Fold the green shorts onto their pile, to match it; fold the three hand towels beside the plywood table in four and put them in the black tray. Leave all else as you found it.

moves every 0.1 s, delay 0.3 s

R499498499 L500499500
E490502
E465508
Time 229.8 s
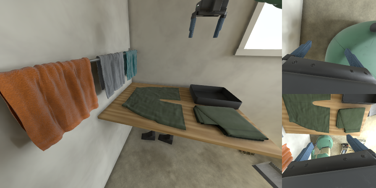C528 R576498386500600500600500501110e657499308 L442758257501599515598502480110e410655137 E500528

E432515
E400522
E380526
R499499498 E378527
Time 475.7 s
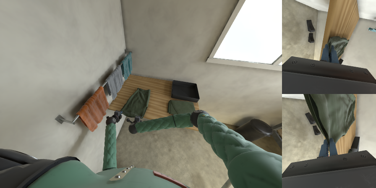C546 R498728380520557580514418555006e597641325 L447728394522556580515417554005e459691226 E509546

R496490477488500503500 L492489476488500503500e482502497
R495488472488500503500 L491488470488500503500e486501493
R493488469488501503500 L490488466488500503500
R493488469489501503500e505499498 L490488466489500503500
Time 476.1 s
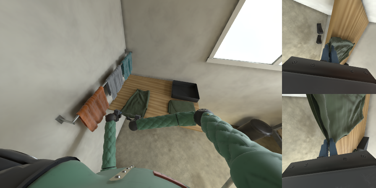C546 R497725375517571568517429569006e602638326 L446725389517571569517429569005e457691226 E509546

R494489471491500503500e504499499 L492488469490500503500
R495488474492500502500 L493488473491500503500
R495489474492500501500 L493489474492500502500e492500494
R494489475493500501500 L493489474493501502500e482499492
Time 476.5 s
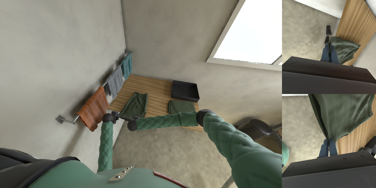C546 R494720361513583555520444580006e606637325 L442720374513583555520444580005e453691220 E509546

R494490476494500502500 L493489476494501502500e483499492
R495490478495500502500 L494490478494500501500e490499495
R496491480495501501500 L495491480495500501500e495500497
R497493484496501500500 L497492485496501501500
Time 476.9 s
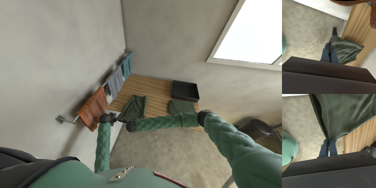C546 R491716352512588547521452585006e606638324 L439716365511588547521452585005e449690216 E509546

R499496491498500500500 L499496491
hold
R501499499
hold
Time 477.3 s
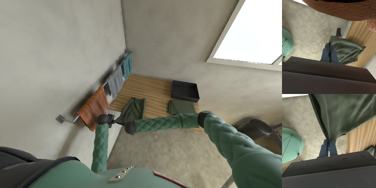C546 R490713345510591541522458588006e607639323 L438713358510591541522458588005e446690213 E509546

hold
hold
hold
hold
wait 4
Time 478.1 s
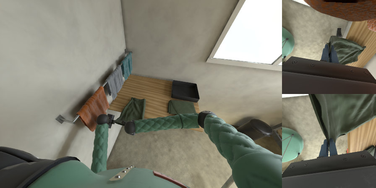C546 R490713344510591541522458588006e607639323 L438713357510591541522458588005e446690212 E509546

R501498500 L501498500500500500500
R502494503499500500500 L501493502499500501500
R502489506498500500500 L502488505
R503485508498499501500 L502485508498500500500
R503483510498499501500 L502483510497499500500
R504483512497499500500 L503482511497499501500
R504482514497500500500 L503481512497499501500
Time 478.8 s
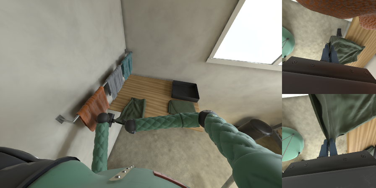C546 R490710346510591539522460589006e608638324 L438710359510591539522459589005e447690215 E509546

R504481516497500501500e505485509 L503481513497500501500
R504482516496499501500 L503482515497500501500
R504483518496499501500 L503483517496499501500
R505485520496499501500 L504484519496499501500
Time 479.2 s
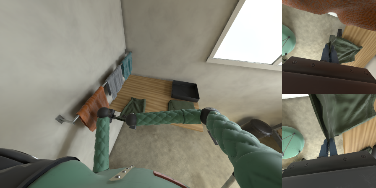C546 R491703352508593535521464591006e610633327 L439702364508593535520464591005e447692226 E509546

R505487522495499501500 L504487521495499502500
R505488524494499501500 L504488523494499502500
R505490525493499501500 L505489525493500501500
R506491527493499501500 L505490527493500501500e497496549
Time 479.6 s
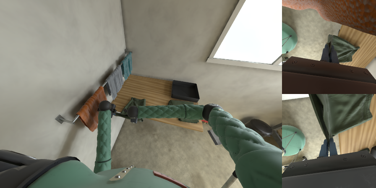C546 R492697361506596529520471593006e612627329 L440696372506596529519471594005e448693240 E509546

R506491529493498501500 L505491528493499502500
R505492530493498502500 L505492529492499502500
R506494530493499502500e496490508 L505494529492499502500
R506496530493499502500 L505496528492499502500
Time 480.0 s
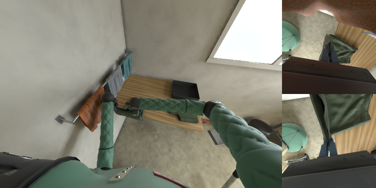C546 R494693372504598519519481596006e613623332 L442693383504598518518481597005e447692258 E509546

R505498525493499501500 L504499524493500501500
R504501518494500501500 L502501519494500501500e520490532
R503502517494500501500 L502502517495500501500e553486531
R505506519493499501500 L504506518494500502500e561482534
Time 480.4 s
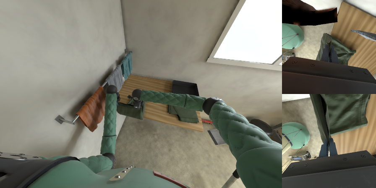C546 R496692384501600508517492598006e611619334 L443692394501600507517493598005e447688274 E509546

R507510524492499501500 L506511521491500503500e547479539
R506514526491500502500 L505514524490500503500e526479540
R504516526491500502500 L503515524491500502500e514480538
R503516524491499501500 L502515521492499502500e510481535
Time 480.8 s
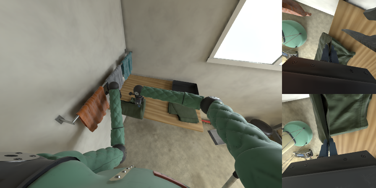C546 R497694391500600499517501599006e609619335 L444695401501600498517502599005e464684283 E509546

R502515521491499501500 L502514519492499502500e505482534
R504515518492500501500 L502514517493500502500e498485531
R504516516493500501500 L503514516493500502500
R504516515494500501500 L503515515494500501500
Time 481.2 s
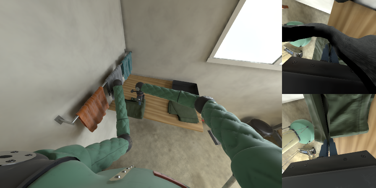C546 R498703403497599483515517597006e598621337 L445703412498598483515518597005e473675299 E509546

R503516514495500501500 L502514514495500501500
R503516513495500501500 L502515512495500501500
R503516512495500501500 L502515511495500501500
R503514510495500501500 L502514509495500501500
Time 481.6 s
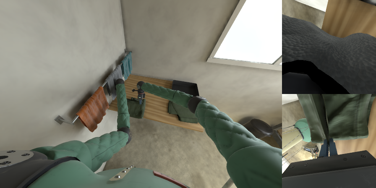C546 R499710410496596474515527595006e589623338 L446710419496596473515527595005e471670309 E509546

R503514508495500500500 L502513508496500501500
R503513507496500500500 L502511507496500501500
R502512505497500500490 L501510506497500501500
R502507503 L501506503498500500500
